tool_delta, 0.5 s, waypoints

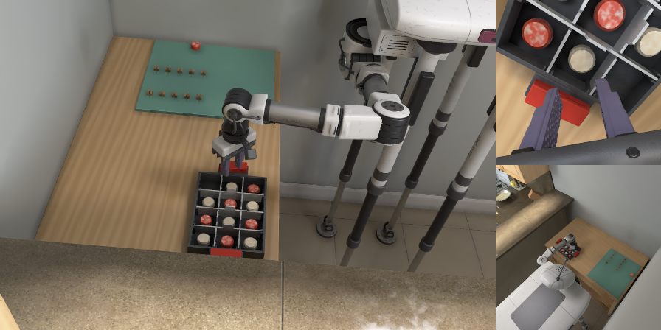R 39 1054 956, 0 100 0, -75 0 -66, 35. Base. Camera 1140, 6 74 68, 100 -8 0

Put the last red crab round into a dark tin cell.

R338410497504497529507 B500500500
